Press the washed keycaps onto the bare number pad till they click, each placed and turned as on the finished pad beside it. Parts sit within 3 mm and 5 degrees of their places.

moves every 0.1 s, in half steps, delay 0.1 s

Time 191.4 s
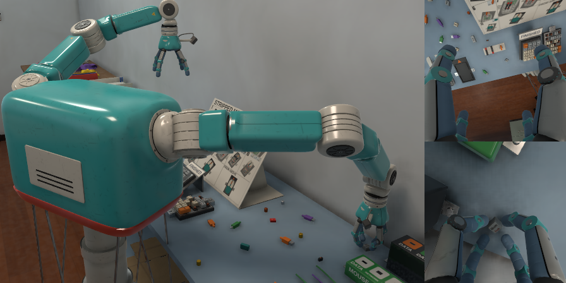C522 R608675484500600500478500597029t500478623i521500623m500521623r479500623e564576446 L461579612499600499585500448126t500573623i573500623m500427623r427500623e393547598

hold
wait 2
Rt500504500i496500500m500495500r505500500
hold
Rt500504500i496500500r506500500
Rt500504500i495500500m500495500r506500499
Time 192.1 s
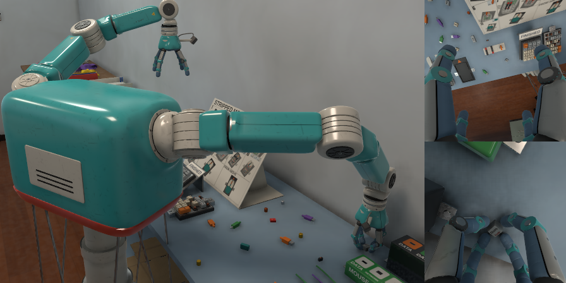C522 R607676484500600500478500597024t500481623i519500623m500519623r481500623e564578447 L461579612499600499585500448126t500573623i573500623m500427623r427500623e393547598

Rt500504500i495500500m500495500r506500499
Rt500504500i495500500m500495500r505500500
Rt500504500i495500500m500495500r504500500
Rt500504501i500500499m500499500r499500500
Rt500500499i498500499m500498499r502500499
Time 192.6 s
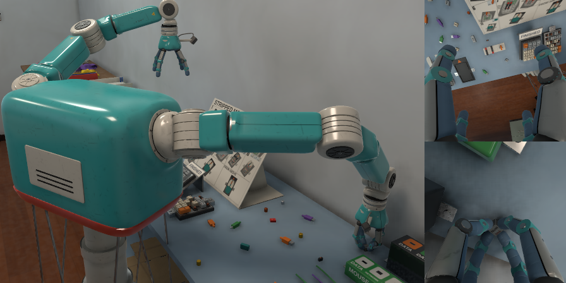C522 R607676484500600500478500597013t500486623i514500624m500513624r487500624e564578447 L461579612499600499585500448126t500573623i573500623m500427623r427500623e393547598

Rt500503498i492500496m500492496r508500496
Rt500506496i488500494m500487493r513500494
Ri489500495m500489494r511500495
Rm500490495
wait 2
R500474500502498499500
R494448502502494499500
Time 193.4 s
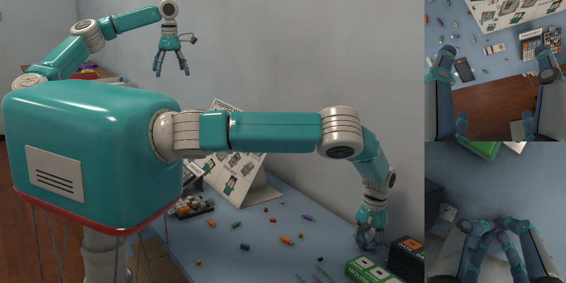C522 R607676484500600500477500597010t500488622i513500623m500512623r489500623e564578447 L461579612499600499585500448126t500573623i573500623m500427623r427500623e393547598

R472432510500480500500
R447430524500468500500
R427452535500464500500
R415482542498462501500
R408496546498462501500
